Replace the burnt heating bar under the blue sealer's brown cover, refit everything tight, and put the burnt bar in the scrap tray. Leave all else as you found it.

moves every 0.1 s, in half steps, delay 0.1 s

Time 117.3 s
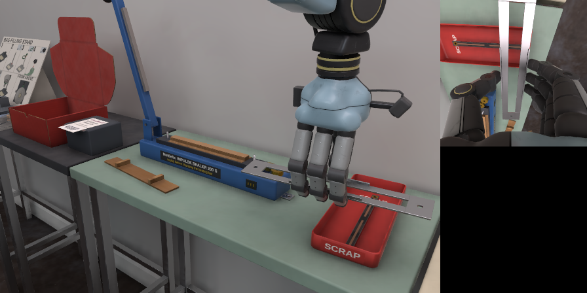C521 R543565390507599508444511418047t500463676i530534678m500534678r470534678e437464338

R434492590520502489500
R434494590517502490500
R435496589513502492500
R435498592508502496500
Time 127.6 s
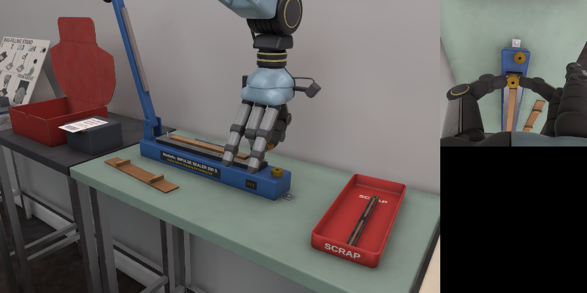C521 R524568438500600500441500419019t500477657i530606671m500519660r470605672e445456365

R465492522i500494503r500498501
R478500514
Ri500495502m500490495r500498501
Ri500495502r500498501
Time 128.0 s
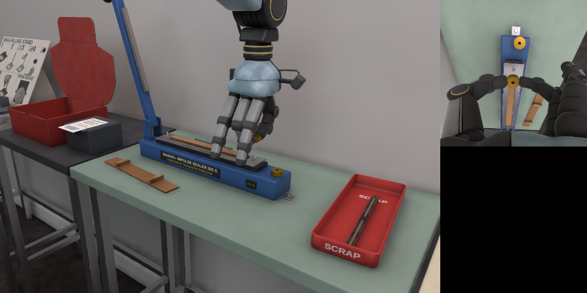C521 R519567441500600500441500419019t500477657i530601674m500519660r470603673e444453366

hold
Ri500496502r500498501
hold
hold
R498508499r500498501
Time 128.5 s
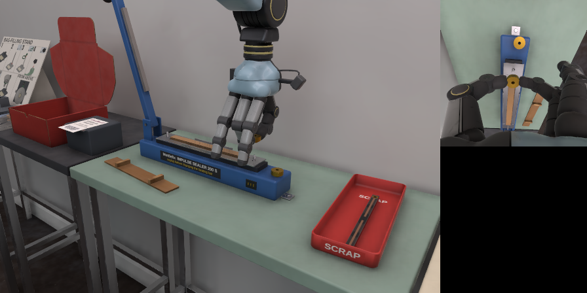C521 R519567441500600500441500419019t500477657i530595676m500519660r470601674e444453366

R498518499
R500528500
R500530500
R500526500
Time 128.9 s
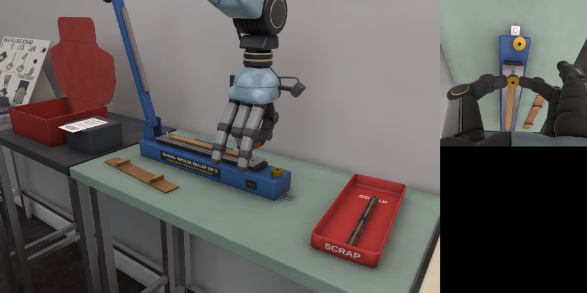C521 R519572441499600500441500419019t500477657i530595676m500519660r470600675e444455366

R500518500
R500516500
R500514500
R500514500
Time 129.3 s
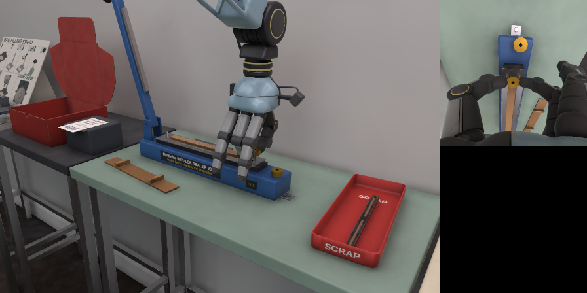C521 R519576441500600500441500419019t500477657i530595676m500519660r470599675e446457366

R500512500
R498508499
hold
hold
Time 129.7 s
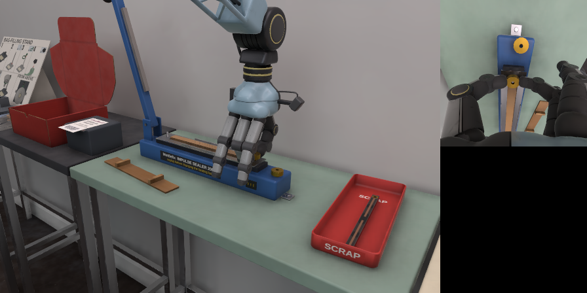C521 R519578441500600500441500419019t500477657i530595676m500519660r470599675e446459366

R500500500500502500500t500504499m500493497r500499500
Rt500501499m500497499
R499498502500504500500t500499500m500500501r500501500
R499498502500506500500m500501500r500501500
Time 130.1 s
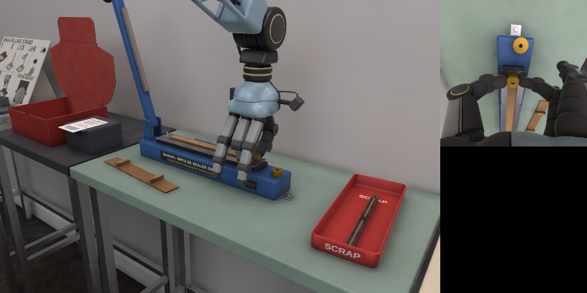C521 R519578441500600500440500420020t500476657i530595676m500519660r470598675e446459366

R500496500501506498500t500499500
R500496497t500499500m500501499
R499494487500500500500t500497500m500503499
R502496477t500497500
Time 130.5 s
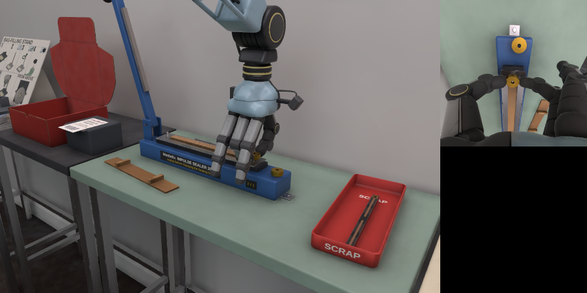C521 R519577441500600500437500422023t500474658i530595676m500521660r470600675e446458366

R516498467500498500500t500497499m500502500
R531500470
R533502506t500501499
R522500542t500502500i500512494m500501500r500510494
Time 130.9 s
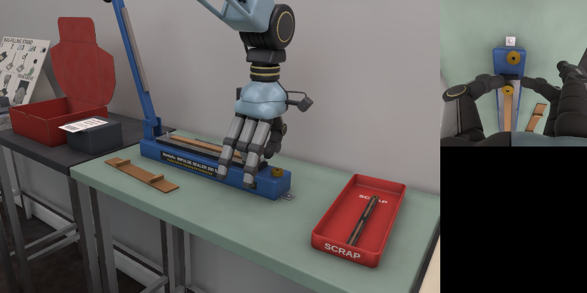C521 R523577435500600500438500421029t500471657i530595676m500523660r470600675e445459364

R493500551i500517491r500514491
R469500537t500502501i500521487r500514491
R450500533i500515490r500513491
R447500534i500511492m500497500r500510492
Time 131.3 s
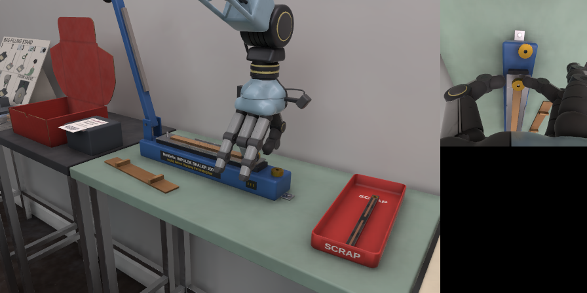C521 R520577443500600500438500421033t500473657i530615665m500529661r470615665e447459368

R463498503m500495499
R483500466i500503497r500504497
R510500451i500503497m500499500
R530500460i500503497
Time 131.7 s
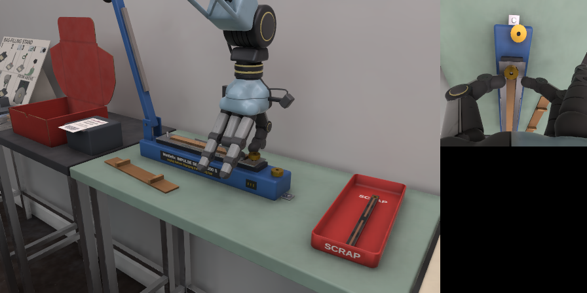C521 R515577442500600500438500421028t500472658i530621661m500524660r470618663e445455367

R542500461r500505496
R541502466t500504499r500505496
R533502501t500504499
R522500542t500502500i500501499
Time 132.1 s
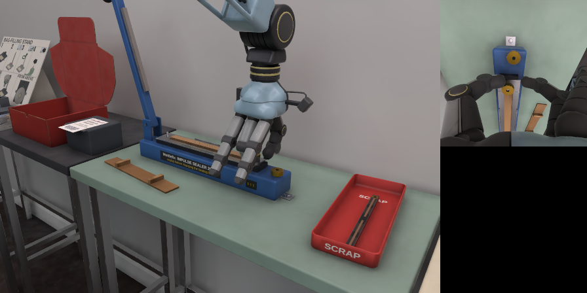C521 R524577436500600501438500421028t500473658i530624658m500524660r470623658e446460365

R495500553
R468500539t500499500r500502498
R451498531
R451500531
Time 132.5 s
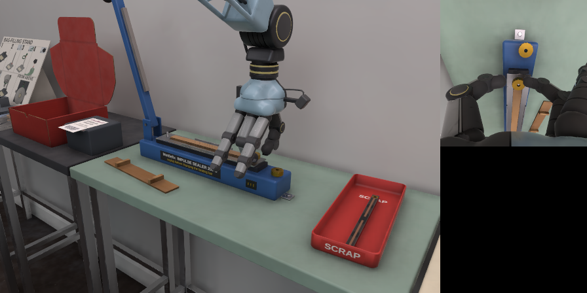C521 R521577443500600500438500421032t500474658i530624657m500529661r470623659e447460369

R463500503m500495498
R481500465r500503497
R509498450
R530498460m500501500
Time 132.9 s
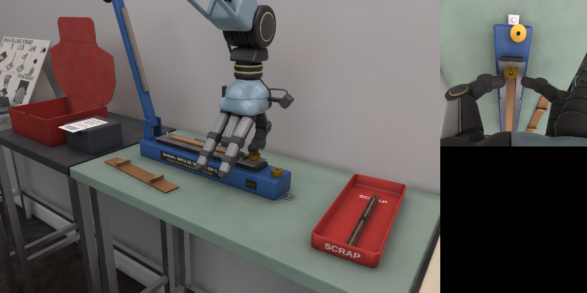C521 R516577441500600501438501421030t500470659i530624657m500524660r470622659e445455365

R544502462t500503499
R543502467t500505498
R534502500
R522500542t500502499
